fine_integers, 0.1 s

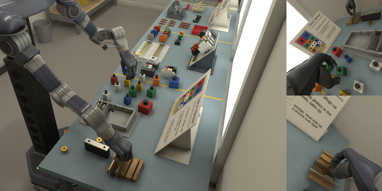R 619 -336 76, 0 0 -100, 100 -1 0, 5, tips 15 37 125, 24 57 125, 7 58 125, -10 40 66, -21 39 59. L 448 151 132, 0 0 -100, -86 51 0, 32, tips 15 -23 124, 24 -70 125, 6 -71 125, -10 -40 66, -21 -39 60. Base. Camera 877 -953 960, -22 74 -63, 95 32 5
61884,-33569,7649,-22302,-22072,27,537,1461,3719,12473,2399,5749,12545,670,5764,12541,-989,3995,6609,-2146,3884,5936,44752,15131,13227,15575,-27279,-28,3233,1498,-2343,12397,2378,-7041,12518,604,-7111,12488,-1006,-4027,6619,-2086,-3902,5981,0,0,0

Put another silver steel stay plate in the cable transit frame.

62065,-33498,6778,-22308,-22071,16,0,1461,4319,12473,2399,5249,12545,670,5264,12541,-994,4004,6565,-2125,3881,5934,44763,15133,13224,15575,-27278,-24,3249,1512,-2327,12398,2373,-7077,12486,601,-7124,12488,-1017,-4069,6592,-2061,-3922,5967,1,-10,-1
